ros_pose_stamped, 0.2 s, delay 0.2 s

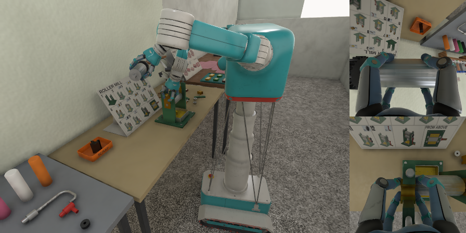R 439 45 179, 40 -11 -91, -80 -53 -28, 32, tips 0 -22 123, 24 0 123, 0 23 123, -23 0 122. L 519 214 381, 75 14 -65, -57 64 -52, 73, tips 0 44 123, 45 0 123, 0 -42 123, -43 0 123. Base. Camera 152 1015 619, 22 -84 -49, -97 -22 -6
right_pose: {position: {x: 0.4388, y: 0.0448, z: 0.1789}, orientation: {x: -0.850, y: 0.483, z: -0.205, w: 0.051}}
right_gripper: {position: 0.0320}
right_thumb: {thumb_x: 0.0000, thumb_y: -0.0223, thumb_z: 0.1230}
right_index: {index_x: 0.0238, index_y: 0.0000, index_z: 0.1227}
right_middle: {middle_x: 0.0000, middle_y: 0.0231, middle_z: 0.1227}
right_ring: {ring_x: -0.0232, ring_y: 0.0000, ring_z: 0.1223}
left_pose: {position: {x: 0.5193, y: 0.2144, z: 0.3814}, orientation: {x: -0.409, y: 0.811, z: -0.117, w: 0.402}}
left_gripper: {position: 0.0730}
left_thumb: {thumb_x: 0.0000, thumb_y: 0.0443, thumb_z: 0.1231}
left_index: {index_x: 0.0447, index_y: 0.0000, index_z: 0.1229}
left_middle: {middle_x: 0.0000, middle_y: -0.0421, middle_z: 0.1230}
left_ring: {ring_x: -0.0431, ring_y: 0.0000, ring_z: 0.1229}
base: {forward: 0.0000, left: 0.0000, turn_left: 0.000}

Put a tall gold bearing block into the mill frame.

right_pose: {position: {x: 0.4378, y: 0.0447, z: 0.1790}, orientation: {x: -0.850, y: 0.483, z: -0.205, w: 0.051}}
right_gripper: {position: 0.0407}
right_thumb: {thumb_x: 0.0000, thumb_y: -0.0273, thumb_z: 0.1234}
right_index: {index_x: 0.0290, index_y: 0.0000, index_z: 0.1231}
right_middle: {middle_x: 0.0000, middle_y: 0.0280, middle_z: 0.1231}
right_ring: {ring_x: -0.0281, ring_y: 0.0000, ring_z: 0.1227}
left_pose: {position: {x: 0.5177, y: 0.2141, z: 0.3847}, orientation: {x: -0.410, y: 0.810, z: -0.120, w: 0.402}}
left_gripper: {position: 0.0582}
left_thumb: {thumb_x: 0.0010, thumb_y: 0.0233, thumb_z: 0.1181}
left_index: {index_x: 0.0087, index_y: 0.0010, index_z: 0.1109}
left_middle: {middle_x: 0.0100, middle_y: -0.0091, middle_z: 0.1120}
left_ring: {ring_x: -0.0181, ring_y: 0.0010, ring_z: 0.1169}
